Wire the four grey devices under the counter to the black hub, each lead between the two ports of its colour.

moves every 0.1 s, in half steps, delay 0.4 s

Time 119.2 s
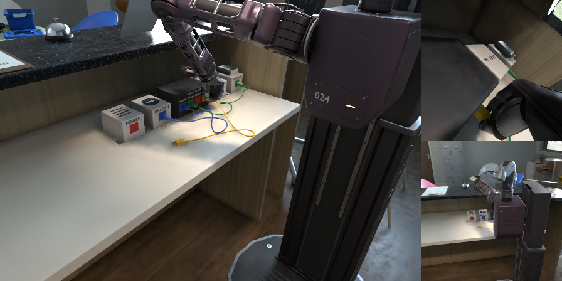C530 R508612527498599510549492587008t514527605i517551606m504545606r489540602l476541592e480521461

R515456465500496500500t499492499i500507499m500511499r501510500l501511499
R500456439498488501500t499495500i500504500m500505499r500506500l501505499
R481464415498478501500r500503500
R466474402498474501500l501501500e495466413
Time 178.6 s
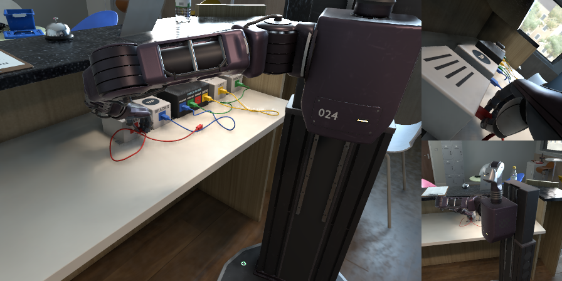C530 R453612459507597521562479575007t513530605i518551606m503548605r489546602l477546592e465541380

R483498512
R481500513
R479500514
R476500515
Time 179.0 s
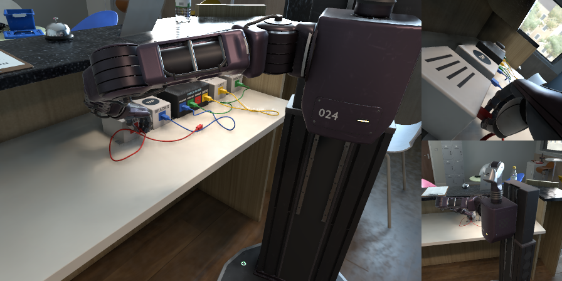C530 R452612460507597521562479575007t512530605i518551606m503549605r489546602l477546592e465541381

R476500515
R481500511
hold
R491500503
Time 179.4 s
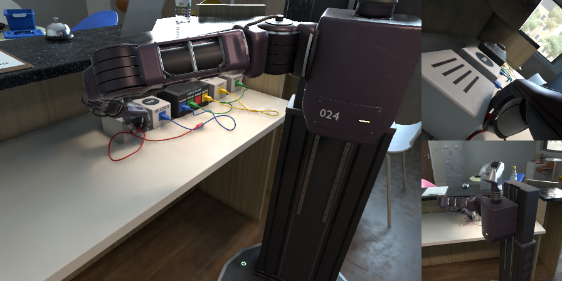C530 R450612461508597521562479575008t508530604i518551606m503551606r489546603l477546592e464542383

R504500494
R515500488
R520500485t506516494m501492497l500499500
R523498486
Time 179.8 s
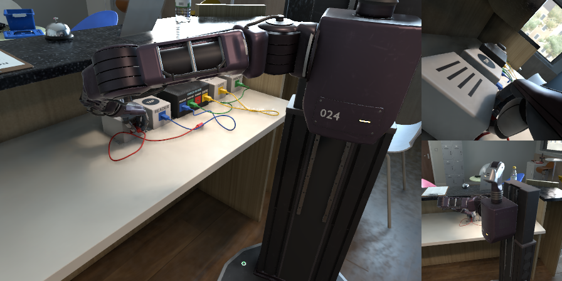C530 R449612462508597521563479575008t507530604i517551606m503551606r489547603l477546592e464542385

hold
hold
R509498495
hold
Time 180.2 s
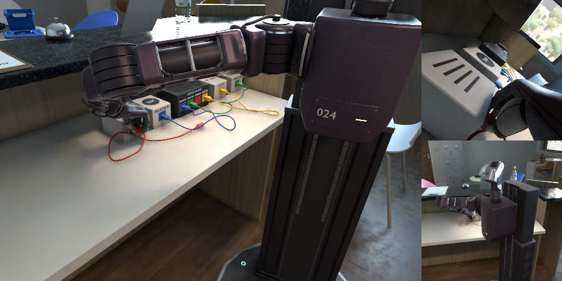C530 R451612461506597521562479576008t514530605i519551606m503550606r489545602l477545592e465541381

Rt500516494m500493497
R506498498t499510497i499494498m500497498r500502500l500504501
R506494498t499499499i499502499m500504499r500509500l499510501
R514478491t498491500i500507499m500508499r500513500l500511500
R526462483498504501500t498490500i499507499m500508499r500511500l501511499
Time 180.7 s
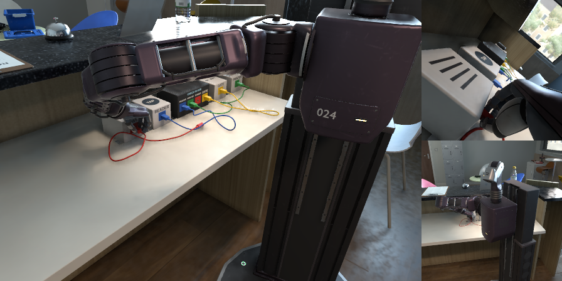C530 R451612460506597521562479576008t514530605i519551606m504550606r489545602l477545592e465541381

R534456476496512501500t499491500i499506500m500505500r500507500
R537462472495522504500t500496500l500505500
R538474474495530504500t500499500i500501500l500502500
R536484475493534505500
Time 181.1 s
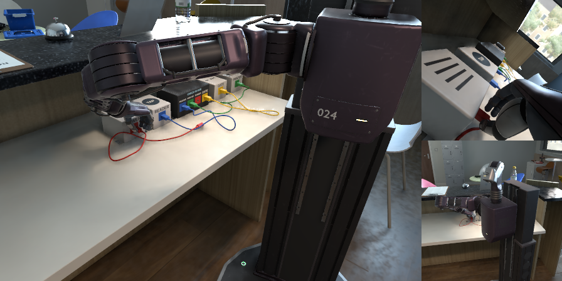C530 R453609459507598521562479576017t513525604i518555605m503556605r489555602l476555592e465540380

R533492478491536505500
R533496480492536507500
R531500481494536506500
R531500481494538506500
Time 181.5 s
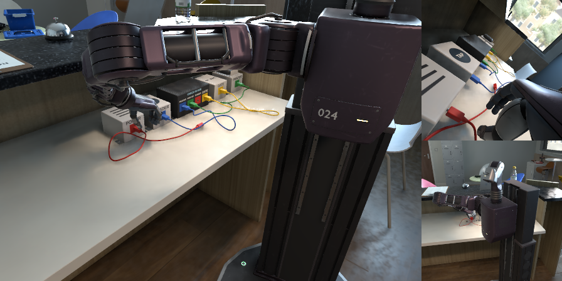C530 R460603454507598517574484566027t513519604i518559605m503559605r489559602l477561592e467532377

R531500481494538508500
R531500481494538508500
R531500479494536508500
R529502481494534508500e496492512
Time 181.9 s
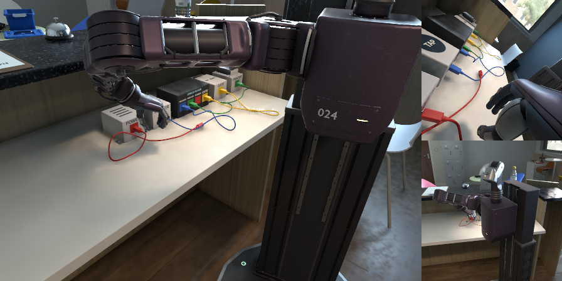C530 R466602449506599510588490546027t513520605i518559605m503559605r489559602l477561592e466528379

R524502485496528508500
R518500490498520505500
hold
hold
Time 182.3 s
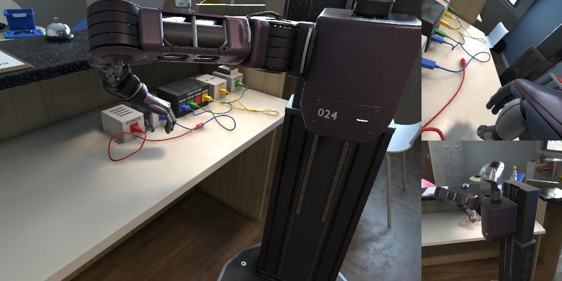C530 R471603445502600505597497522027t513520605i518559605m503559605r489559602l477561592e465524381

hold
B499500500
B491503499
B478507498
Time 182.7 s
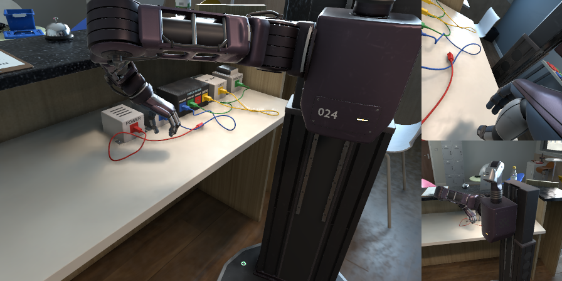C530 R474603443500600504599500510027t513520605i518559605m503559605r489559602l477561592e465523382

B463511496
B452514495
B447516495
B448516495
B454514495
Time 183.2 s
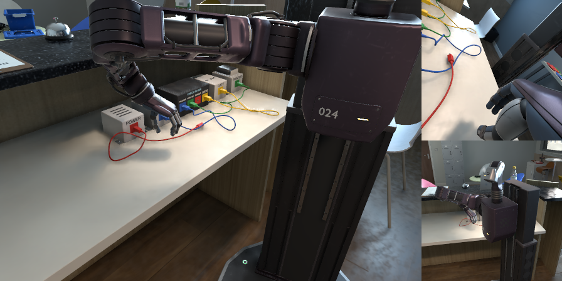C530 R476603446500600504599500510027t513520605i518559605m503559605r489559602l477561592e468523386

B464511496
B479506498
hold
hold
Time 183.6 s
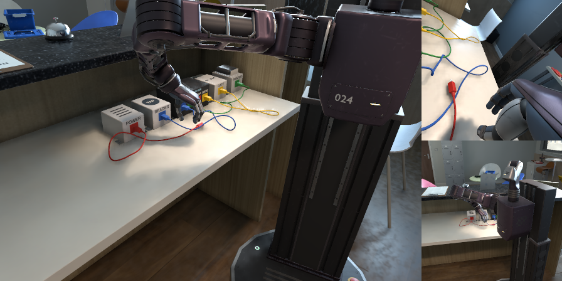C530 R494603468500600504600500509027t513520605i518559605m503559605r489559602l477561592e485523409

hold
hold
hold
hold
